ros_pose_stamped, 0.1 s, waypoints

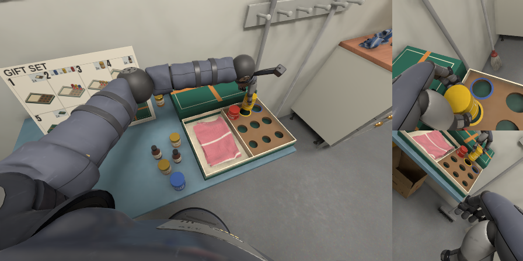R 268 -441 203, 0 0 -100, 71 71 0, 66, tips 15 6 125, 21 87 126, 4 87 125, -13 87 122, -28 89 109. L 636 -95 119, -3 -27 -96, -100 8 1, 41, tips 16 -18 124, 24 -72 125, 6 -74 125, -10 -43 56, -22 -41 51. Base. Head 14 55. Camera 120 17 548, 56 14 -82, 24 -97 0
right_pose: {position: {x: 0.2682, y: -0.4408, z: 0.2033}, orientation: {x: 0.382, y: 0.924, z: 0.001, w: 0.001}}
right_gripper: {position: 0.0656}
right_thumb: {thumb_x: 0.0148, thumb_y: 0.0065, thumb_z: 0.1248}
right_index: {index_x: 0.0212, index_y: 0.0869, index_z: 0.1258}
right_middle: {middle_x: 0.0037, middle_y: 0.0872, middle_z: 0.1255}
right_ring: {ring_x: -0.0126, ring_y: 0.0871, ring_z: 0.1220}
right_little: {little_x: -0.0276, little_y: 0.0894, little_z: 0.1090}
left_pose: {position: {x: 0.6364, y: -0.0954, z: 0.1185}, orientation: {x: 0.670, y: -0.729, z: 0.091, w: 0.105}}
left_gripper: {position: 0.0405}
left_thumb: {thumb_x: 0.0157, thumb_y: -0.0175, thumb_z: 0.1242}
left_index: {index_x: 0.0242, index_y: -0.0724, index_z: 0.1254}
left_middle: {middle_x: 0.0061, middle_y: -0.0737, middle_z: 0.1251}
left_ring: {ring_x: -0.0101, ring_y: -0.0430, ring_z: 0.0560}
left_little: {little_x: -0.0218, little_y: -0.0413, little_z: 0.0507}
base: {forward: 0.0000, left: 0.0000, turn_left: 0.000}
head: {pan: 0.246, tilt: 0.960}

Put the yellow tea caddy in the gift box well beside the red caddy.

right_pose: {position: {x: 0.2677, y: -0.4404, z: 0.2037}, orientation: {x: 0.382, y: 0.924, z: 0.001, w: 0.001}}
right_gripper: {position: 0.0654}
right_thumb: {thumb_x: 0.0149, thumb_y: 0.0066, thumb_z: 0.1248}
right_index: {index_x: 0.0212, index_y: 0.0871, index_z: 0.1258}
right_middle: {middle_x: 0.0037, middle_y: 0.0873, middle_z: 0.1247}
right_ring: {ring_x: -0.0125, ring_y: 0.0867, ring_z: 0.1220}
right_little: {little_x: -0.0284, little_y: 0.0895, little_z: 0.1091}
left_pose: {position: {x: 0.6365, y: -0.0947, z: 0.0987}, orientation: {x: 0.669, y: -0.730, z: 0.093, w: 0.102}}
left_gripper: {position: 0.0260}
left_thumb: {thumb_x: 0.0168, thumb_y: -0.0384, thumb_z: 0.1198}
left_index: {index_x: 0.0230, index_y: -0.0624, index_z: 0.1233}
left_middle: {middle_x: 0.0056, middle_y: -0.0627, middle_z: 0.1219}
left_ring: {ring_x: -0.0104, ring_y: -0.0424, ring_z: 0.0562}
left_little: {little_x: -0.0214, little_y: -0.0413, little_z: 0.0507}
base: {forward: 0.0010, left: 0.0000, turn_left: 0.001}
head: {pan: 0.237, tilt: 0.955}
